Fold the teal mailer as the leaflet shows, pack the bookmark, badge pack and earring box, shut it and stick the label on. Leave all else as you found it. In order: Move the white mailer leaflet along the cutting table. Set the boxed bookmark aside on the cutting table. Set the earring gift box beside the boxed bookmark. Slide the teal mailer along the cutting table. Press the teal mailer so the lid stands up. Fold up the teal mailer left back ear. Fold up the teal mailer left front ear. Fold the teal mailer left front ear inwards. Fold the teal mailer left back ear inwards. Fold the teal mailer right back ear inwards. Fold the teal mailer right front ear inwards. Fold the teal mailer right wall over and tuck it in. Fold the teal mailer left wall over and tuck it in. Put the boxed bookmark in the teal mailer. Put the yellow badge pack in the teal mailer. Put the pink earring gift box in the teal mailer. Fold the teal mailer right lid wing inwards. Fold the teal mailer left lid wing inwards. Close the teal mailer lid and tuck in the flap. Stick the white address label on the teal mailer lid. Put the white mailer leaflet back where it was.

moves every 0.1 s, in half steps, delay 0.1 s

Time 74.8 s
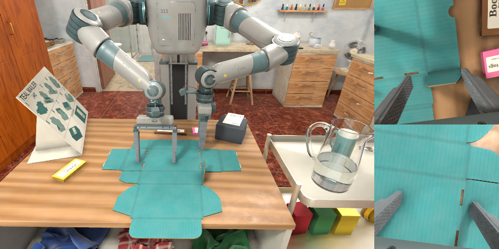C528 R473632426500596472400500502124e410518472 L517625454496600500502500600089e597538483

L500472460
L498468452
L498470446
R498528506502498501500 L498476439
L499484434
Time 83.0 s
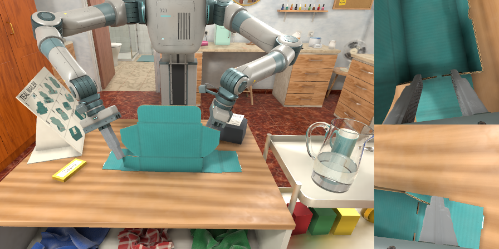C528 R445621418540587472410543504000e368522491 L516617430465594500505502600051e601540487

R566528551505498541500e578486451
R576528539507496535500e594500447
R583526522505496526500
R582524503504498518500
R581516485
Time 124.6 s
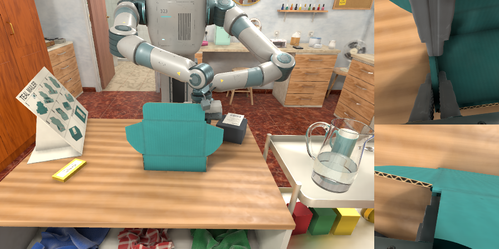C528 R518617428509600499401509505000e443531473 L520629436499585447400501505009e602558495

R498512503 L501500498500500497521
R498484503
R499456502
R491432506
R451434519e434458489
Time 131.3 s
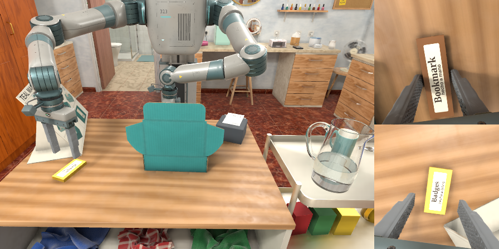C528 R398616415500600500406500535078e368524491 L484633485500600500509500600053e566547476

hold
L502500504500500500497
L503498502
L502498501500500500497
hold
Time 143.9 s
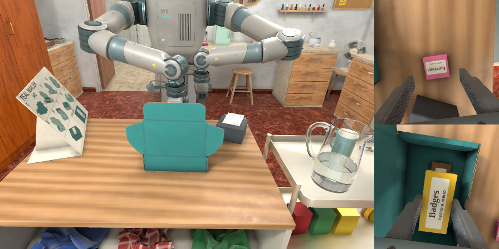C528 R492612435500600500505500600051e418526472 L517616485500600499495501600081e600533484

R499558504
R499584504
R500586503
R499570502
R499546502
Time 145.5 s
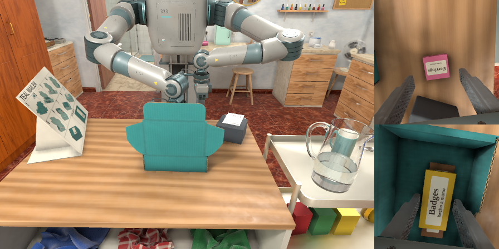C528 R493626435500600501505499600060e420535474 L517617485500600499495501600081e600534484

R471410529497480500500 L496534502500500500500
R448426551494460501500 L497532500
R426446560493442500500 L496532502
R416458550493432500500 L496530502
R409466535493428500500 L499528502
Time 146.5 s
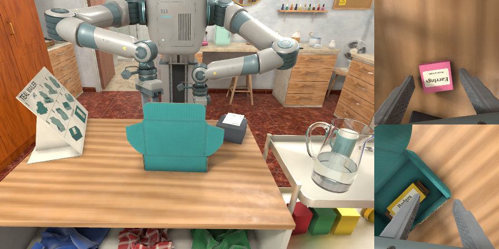C528 R467602445504600491438509578057e386517480 L516631485500600500495500600081e598542485

R406470496490426500500 L500510500
R412470495493430500500 L500510503
R438478497494450501500 L500506503
hold
R492496501
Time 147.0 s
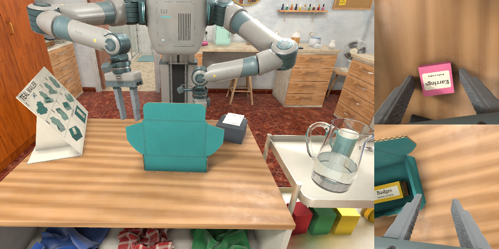C528 R448596444510599488409513538054e368512490 L516633485500600500495500600081e598543486

L502500501
R499498502500500500500
hold
hold
hold
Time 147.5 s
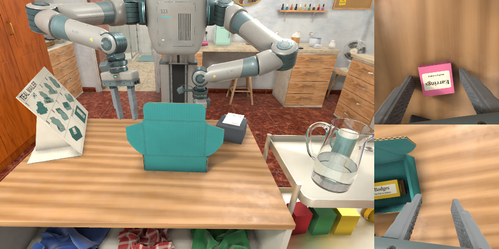C528 R447595443510599488407513534054e367512491 L516633484500600500495500600081e598543486

hold
R503498502
hold
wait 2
L499498502500500500497
L499498502500500500496
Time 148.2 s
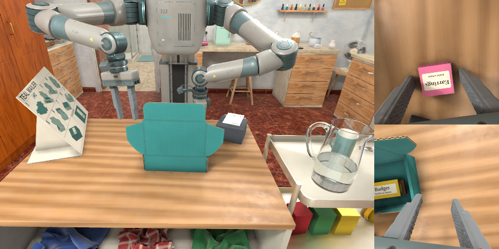C528 R447595444510599488407513535054e367512490 L516633485500600500495500600081e598543486

hold
hold
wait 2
L502500501500500500497
hold
L502498501500500500497
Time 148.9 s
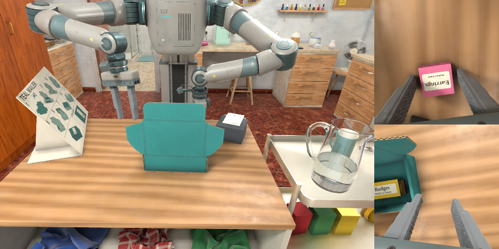C528 R447595444510599488407513534054e367512490 L516633485500600500495500600074e598543486

L500498503
L500498503500500500497
hold
L500498503500500500497
hold
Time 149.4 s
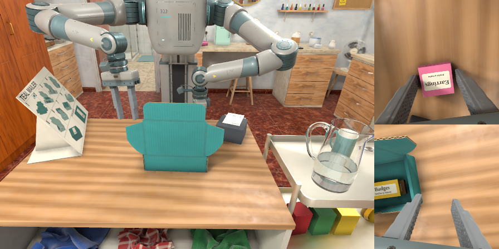C528 R447595444510599488407513534054e367512490 L516633485500600500495500600068e598543486

L500498500500500500497
hold
L500498500500500500497
hold
L500498503500500500497
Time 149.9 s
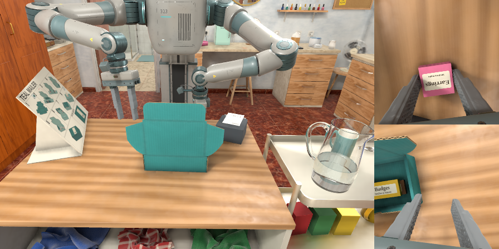C528 R447595444510599488407513535054e367512490 L516633484500600500495500600059e598543486

hold
L500500503500500500497
hold
L502500501500500500497
hold
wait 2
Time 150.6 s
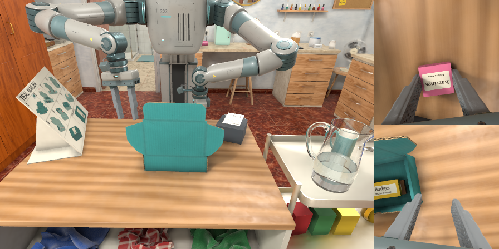C528 R447595444510599488407513535054e367512490 L516633485500600500495500600054e598543486

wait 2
R471490499496476499497 L496458492
R440480493493452500496e454488536 L488418479500502500500
R414470489490434500500e434482553 L478388456498504499500
R407468488490428500497e435484554 L468390439498506499500
R407470488491426498500e440490555 L458404419500506500500
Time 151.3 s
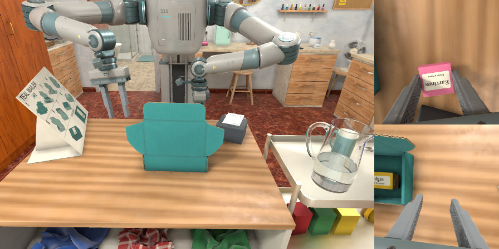C528 R438592442513598487401514508047e360510495 L514621480500600500496500600054e597537483

R408470487491426498497 L454422404500506500500
R410468484490426500500 L448446392500506500500
R411468482490426500497 L445470385500506500500
R411468479490426500500 L443492381500508500500
R409470478490426500497 L443504381
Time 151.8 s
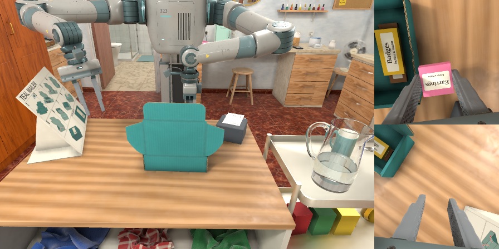C528 R418586438520597490411514456041e348509507 L503608458500600501501499600054e587526476

R413470473488426499500 L443516381497506500500
R417472468488426499497 L449524388e413510480
R422472457488426499500e508496489 L464520421e439506488
R426474448490426500500 Le465508494
R435474437489426502500 L497502488
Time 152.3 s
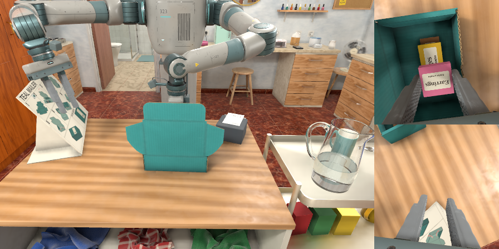C528 R400581431526596495447510416035e345509511 L493612436500600501504499600054e569527471

R445476437489430502500
R464486454492450501500
hold
R495498494
hold
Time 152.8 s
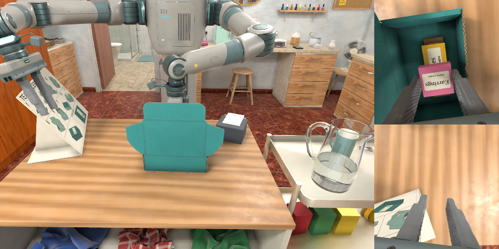C528 R390578421527596500482505402035e351509504 L492612435500600500504500600054e568528471

hold
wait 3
R503496502
hold
hold
L502524501
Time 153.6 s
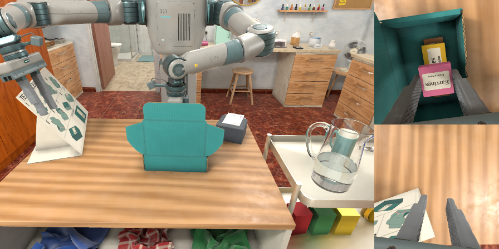C528 R390578421526596500482505402035e351509504 L492612435500600500504500600054e568528471

L503550502
R502498501 L503570502
L503570502
L502554501
L502538501499502502500
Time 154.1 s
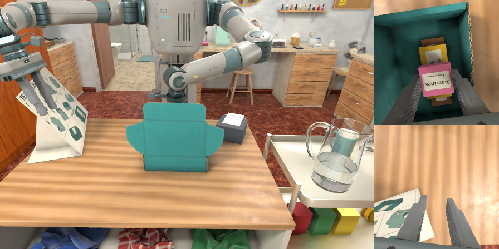C528 R390578420526596500482505402035e352509504 L493623435500600500504500600054e567534472

Le494508501
L503506502500500500509
L502500501500500500500
hold
hold
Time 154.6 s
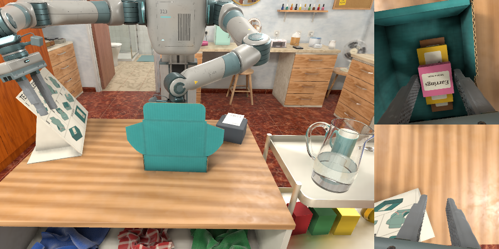C528 R390578420526596500482505402035e352509504 L493627435500600500505500600063e566536472

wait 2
L502470504
L502442504
L502420501
L502414507
L503414527e515450493
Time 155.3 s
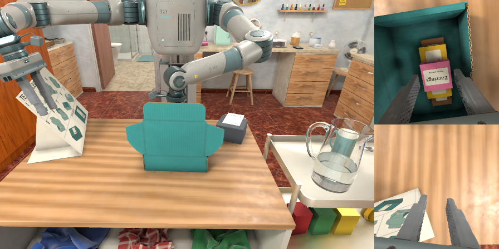C528 R390578420526596500482505402035e352509504 L493620435500600499505501600063e568532472

L504414552
L500416574
L502420578500500500497
L499418542
L498420496503500500497
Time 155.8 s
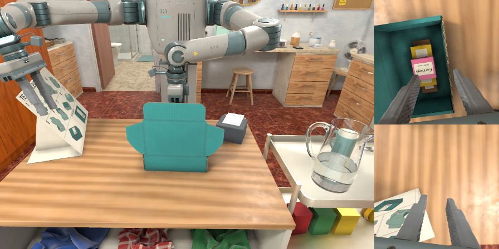C528 R390578420526596500482505402035e352509504 L492604443500600499505501600061e573522471

L495428446
L495442422503500500497
L497462436
L499480467500500500497
L502492491
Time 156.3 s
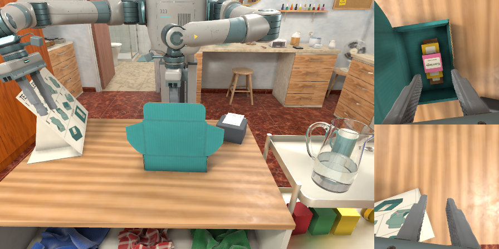C528 R390578420526596500482505402035e352509504 L491588437500600501505499600054e570515470

L503496500497500500497
hold
L502500501499500502497
hold
L502500504500500500497
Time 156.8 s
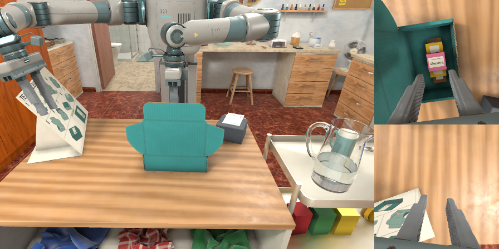C528 R390578420526596500482505402035e352509504 L491588436500600500505500600045e570514470

L503498502
B500501500
B499508503
B497522509
B495538516
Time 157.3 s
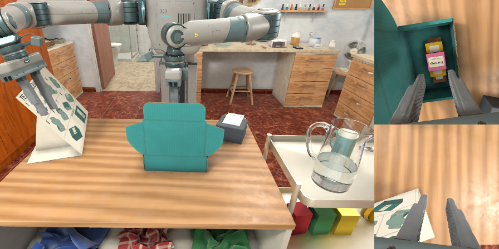C528 R391578420527596500483505402035e353509503 L492588436500600500505500600042e571515470

L513498502500500503497 B494550521
B493557524
B493557524
L495498504 B494552521
B495541517
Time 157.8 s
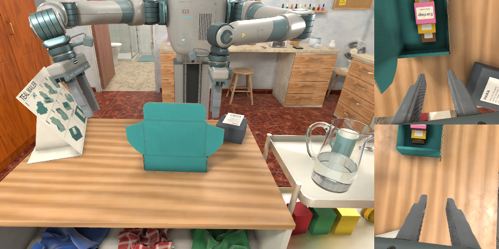C528 R432577416526597502490505401035e386508496 L532588439499600500497500600039e606515480

B497527511
B498511506
hold
hold
hold
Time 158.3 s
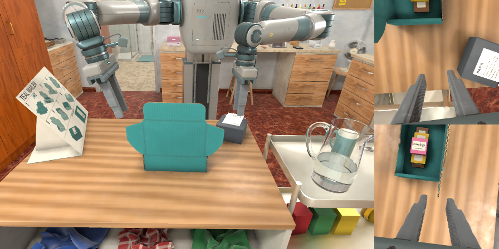C528 R450577416526597503494505400035e402509494 L549588443499600500493500600039e622515486

hold
hold
hold
hold
hold
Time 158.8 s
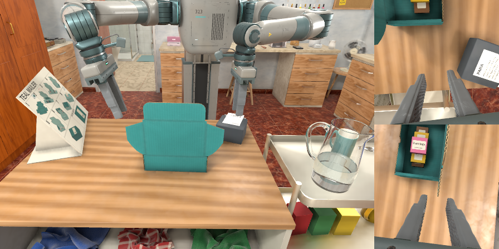C528 R450577416526596503494505400035e401509494 L549588443500600500493500600039e622515486

hold
hold
hold
R506498502 L492498474501502523500
R508500503497500500500 L480498446500506547500
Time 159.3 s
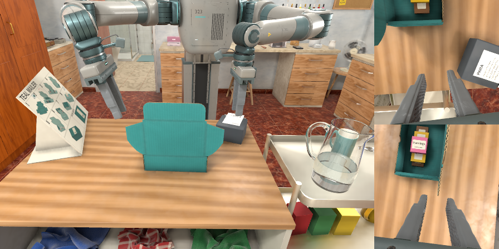C528 R449578416526596503494505400035e401509494 L548588442500600500494500600039e622515485

R510502503 L474498421501508566500
R513500502497500500500 L474498414501508570497
R513500502497498500500 L472498413499508572500
R513500502497498500500 L471498411498508570500
R510502503497498500500 L470498409499506566500
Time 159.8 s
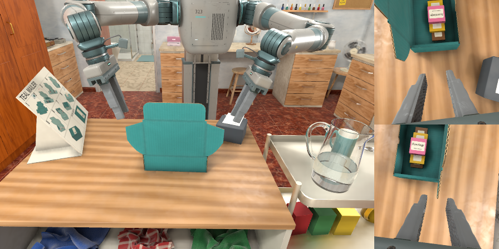C528 R451578416526597502494503400035e401509494 L543588428460592503500497600036e628527489

R510500503497500500500 L470496409497506558500
R508500503 L478498432498502540500
L485498464498500523500
L494498491498500509497
L499496502498500503497
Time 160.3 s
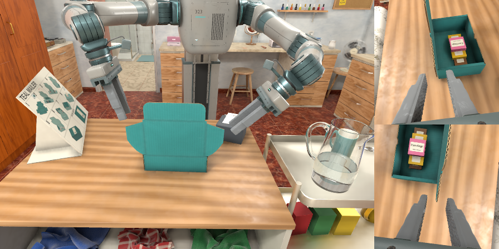C528 R453579416526597500494502400035e401509495 L538588411430572505504498600036e618538488

hold
hold
hold
hold
hold
hold
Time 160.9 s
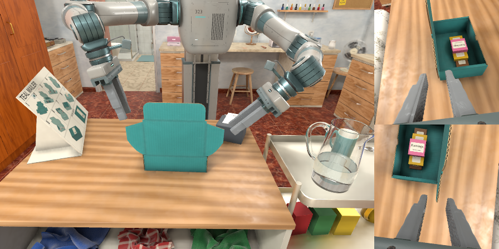C528 R453579416526597500494502400035e401509494 L538588411429571504504499600033e618538488

hold
hold
L502496504
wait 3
R509526502 L480518507
R516554502497498500497 L458538509e465514497
R520574503 L443554510497500500500
R519574501497500500497 L445554507497500500497
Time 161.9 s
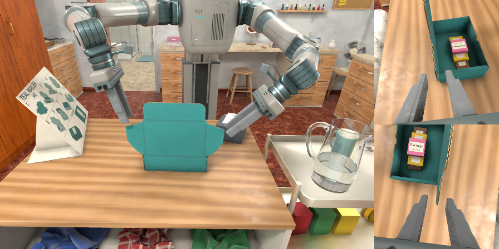C528 R454584416526597500495501400032e402511494 L533591412429571504504499600033e616539488

R519564501497500500496 L452548507
R519554501 L460540508
R513536502 L472524507
R507516500500500500500e513506492 L486512505
R503504502
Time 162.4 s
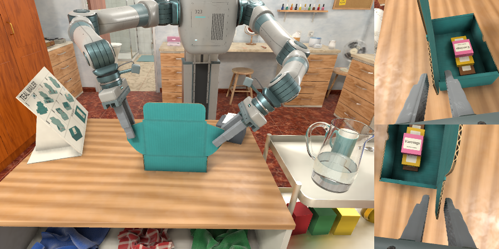C528 R457597416526597499495500400028e403518493 L524601412429571503504500600030e609544488

R502496504500500500497 L500498503500500500497
R502498504
R500496503500500500497 L503498502500500500497
hold
R502496501500500500497 L503496502500500500497
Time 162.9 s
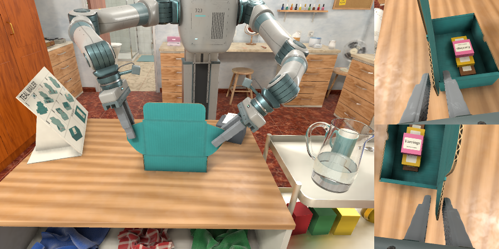C528 R457597416526597499495501400022e404517493 L524601412429571504505500600024e607544488

hold
R503498502500500500497 L502496504500500500497
hold
R500498503500500500497 L500498503500500500497
hold
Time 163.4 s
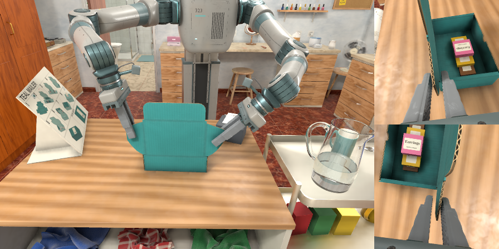C528 R458597416526597499495501400013e404517493 L524601412429571504505499600015e607544488

R500496503499500502497 L500496503500500500497
L502496504
R503496502500500500497 L502496504500500500497
hold
R503498502500500500497 L502498504499500502497
